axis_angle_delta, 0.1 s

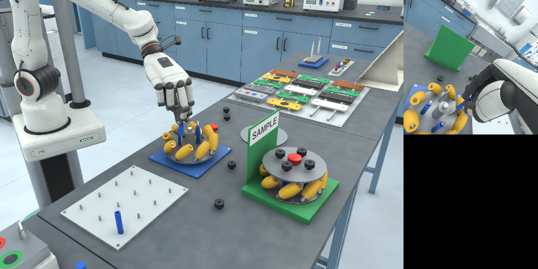R 552 322 154, 13 1 -99, 99 5 13, 2, tips 22 54 176, 34 77 178, 9 77 178, -14 61 80, -31 60 72. Camera 1399 -117 616, -75 45 -48, 53 85 -2

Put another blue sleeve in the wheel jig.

position: 0.0 0.0 -2.9; rotation: -0.58 0.81 0.06 0.1; gripper: 0.0; thumb: 0.1 0.8 -0.2; index: -0.1 -0.3 -0.1; middle: 0.0 -0.3 -0.1; ring: 0.0 0.0 0.0; little: 0.1 0.0 0.0
